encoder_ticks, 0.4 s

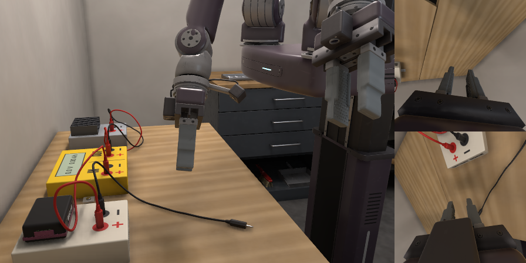R joints -51 36 45 66 76 10 -13, 375 256 983, 18 49 -85, -11 -85 -52, 31. L joints 61 -8 33 145 -1 -29 -46, 207 455 1118, 31 56 -77, -34 82 46, 31. Torso joints 839. Base. Camera 467 794 1215, -20 -93 -30, -98 21 0
1473,2456,2558,2804,2915,2166,1897,31,2746,1953,2424,3692,2040,1714,1528,31,839,0,0,2048

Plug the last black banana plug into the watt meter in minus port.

1477,2712,2221,2887,2666,2463,2399,31,2745,1954,2426,3692,2041,1712,1528,31,839,0,0,2048
